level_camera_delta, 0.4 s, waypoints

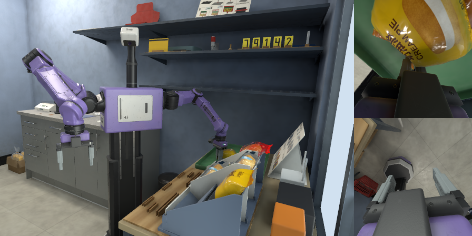R -372 328 788, 0 100 0, -88 0 -47, 94. L 296 501 1374, 1 100 1, 42 1 -91, 13. Base. Camera 1359, 1 17 98, 100 -3 0

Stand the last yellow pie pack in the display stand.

R501500500500500500500 L501480499499500501492 B500500500
